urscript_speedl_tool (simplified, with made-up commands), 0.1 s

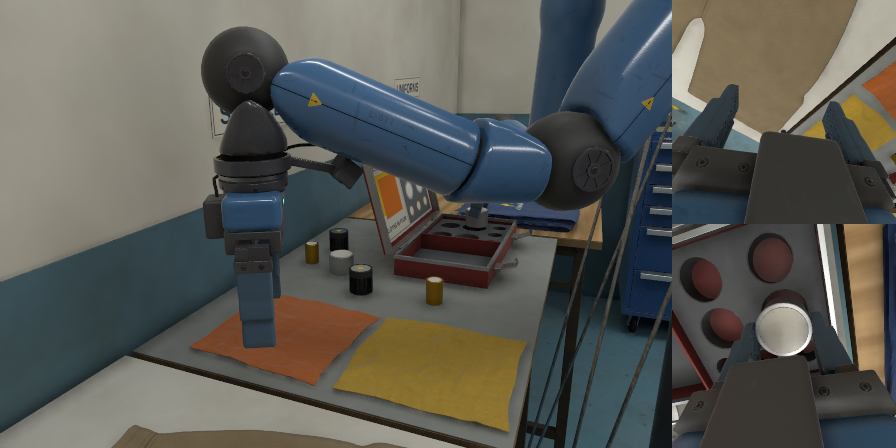R 372 372 1366, -20 97 12, 51 0 86, 57. L -78 224 474, 0 100 0, -6 0 100, 94. Base. Camera 457, -1 28 96, 100 3 0

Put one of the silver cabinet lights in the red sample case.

right: speedl(in_tool([0.010, 0.001, 0.019, 0.01, 0.00, -0.04]), a=5)
right: rq_move(117)
left: speedl(in_tool([0.000, 0.000, 0.000, 0.00, 0.00, 0.00]), a=5)
left: rq_move(0)
set_base([0.000, 0.000, 0.00])
